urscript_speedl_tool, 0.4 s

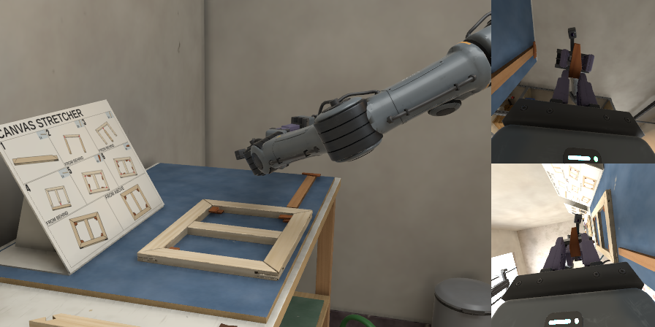R 100 298 1483, -67 1 -74, 1 100 0, 32. L 119 299 1452, 38 0 93, -1 -100 0, 19. Base. Camera 460, 0 24 97, 100 -1 0

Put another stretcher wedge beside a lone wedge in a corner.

speedl(in_tool([0.000, -0.002, -0.188, -0.54, 0.09, -0.20]), a=5) # right
rq_move(168) # right
speedl(in_tool([0.006, -0.021, -0.190, 0.29, -0.01, -0.07]), a=5) # left
rq_move(215) # left
set_base([0.000, 0.000, 0.000])
